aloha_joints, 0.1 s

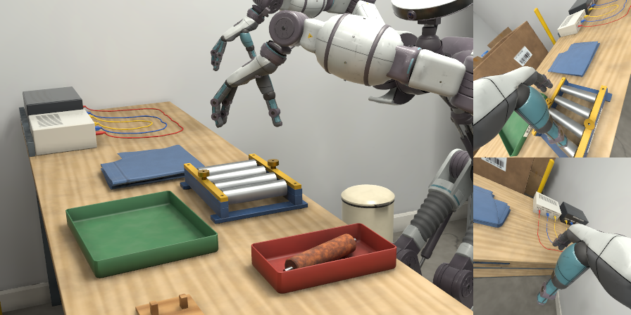R joints 98 135 -47 128 92 -69 51, 361 -651 236, 0 0 -100, 71 -70 0, 119, tips 21 -14 152, 30 130 154, 6 130 155. L joints 134 26 -78 92 90 -70 12, 782 -89 205, 1 1 -100, -56 83 0, 119, tips 21 14 152, 34 -129 153, 9 -130 154. Torso joints 289. Base. Camera 1782 1116 575, -60 -75 -29, -77 63 -4
[2.333, 0.462, -1.355, 1.604, 1.571, -1.214, 0.201, 1.00, 0.021, 0.014, 0.152, 0.034, -0.129, 0.153, 0.009, -0.130, 0.154, 1.706, 2.361, -0.822, 2.241, 1.597, -1.211, 0.882, 1.00, 0.021, -0.014, 0.152, 0.030, 0.130, 0.154, 0.006, 0.130, 0.155, 0.289, 0.000, 0.000, 0.000]

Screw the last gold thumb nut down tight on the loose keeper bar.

done
